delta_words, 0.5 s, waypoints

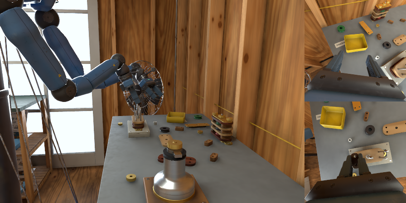R -77 227 1141, 42 91 5, 12 -1 -99, 21. L 32 230 1320, 63 69 -35, -50 2 -86, 70. Base. Camera 1227, 0 20 98, 100 0 0

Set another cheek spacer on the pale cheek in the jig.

R down 29 close 10 L right 0 B500500500
